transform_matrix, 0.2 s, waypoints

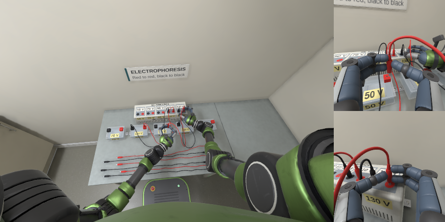R 652 -191 952, 95 31 0, 31 -95 2, 5, tips 0 -11 127, 12 11 130, -12 10 130. L 492 -53 992, 98 -21 0, -21 -97 -8, 6, tips 0 12 129, 12 -10 130, -12 -11 131. Base. Camera 102 -7 1772, 55 -5 -84, -9 -100 0
right matrix: -0.006 0.309 0.951 0.652 0.017 -0.951 0.309 -0.191 1.000 0.018 0.000 0.952; gripper: 0.005; thumb: 0.000 -0.011 0.127; index: 0.012 0.011 0.130; middle: -0.012 0.010 0.130
left matrix: -0.014 -0.211 0.977 0.492 -0.083 -0.974 -0.212 -0.053 0.996 -0.084 -0.004 0.992; gripper: 0.006; thumb: 0.000 0.012 0.129; index: 0.012 -0.010 0.130; middle: -0.012 -0.011 0.131
base: 0.000 0.000 0.000

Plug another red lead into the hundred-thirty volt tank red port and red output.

right matrix: 0.004 0.310 0.951 0.651 0.012 -0.951 0.310 -0.191 1.000 0.010 -0.008 0.935; gripper: 0.000; thumb: 0.000 0.002 0.118; index: 0.012 -0.002 0.123; middle: -0.012 -0.002 0.123
left matrix: -0.012 -0.212 0.977 0.493 -0.089 -0.973 -0.213 -0.053 0.996 -0.089 -0.007 0.992; gripper: 0.000; thumb: 0.000 0.009 0.127; index: 0.012 -0.008 0.129; middle: -0.012 -0.008 0.129
